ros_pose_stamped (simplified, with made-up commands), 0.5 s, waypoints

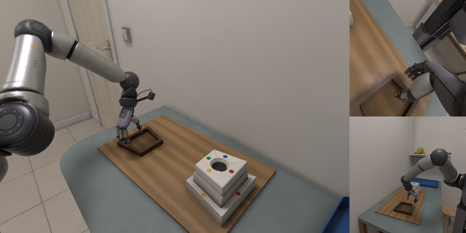R 281 -381 88, 6 -27 -96, -69 68 -23, 47, tips 12 9 105, 18 69 106, 4 69 105, -11 70 102. Base. Camera -369 -431 531, 85 -14 -50, -19 -98 -5
pose: {position: {x: 0.2813, y: -0.3807, z: 0.0876}, orientation: {x: 0.376, y: -0.916, z: 0.137, w: 0.021}}
gripper: {position: 0.0473}
thumb: {thumb_x: 0.0123, thumb_y: 0.0092, thumb_z: 0.1047}
index: {index_x: 0.0181, index_y: 0.0691, index_z: 0.1055}
middle: {middle_x: 0.0035, middle_y: 0.0691, middle_z: 0.1047}
ring: {ring_x: -0.0105, ring_y: 0.0698, ring_z: 0.1021}
base: {forward: 0.0000, left: 0.0000, turn_left: 0.000}

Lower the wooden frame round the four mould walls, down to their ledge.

pose: {position: {x: 0.2902, y: -0.3611, z: 0.0684}, orientation: {x: 0.425, y: -0.897, z: 0.117, w: -0.038}}
gripper: {position: 0.0475}
thumb: {thumb_x: 0.0125, thumb_y: 0.0084, thumb_z: 0.1046}
index: {index_x: 0.0180, index_y: 0.0693, index_z: 0.1055}
middle: {middle_x: 0.0036, middle_y: 0.0692, middle_z: 0.1047}
ring: {ring_x: -0.0105, ring_y: 0.0697, ring_z: 0.1020}
